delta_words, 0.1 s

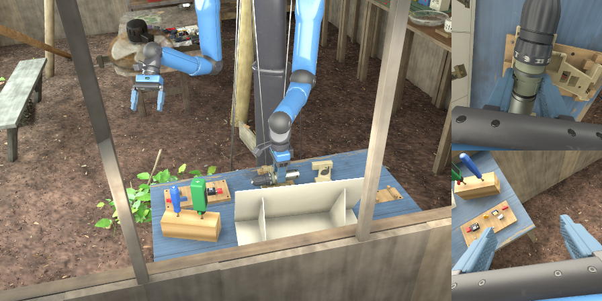R -350 727 1390, -13 72 -68, -98 0 19, 94. L 133 933 1196, 0 100 0, -19 0 98, 38. Base. Camera 1854, -4 56 83, 100 7 0

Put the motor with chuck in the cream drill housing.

R right 1 L left 2 down 3 cw 1 close 10
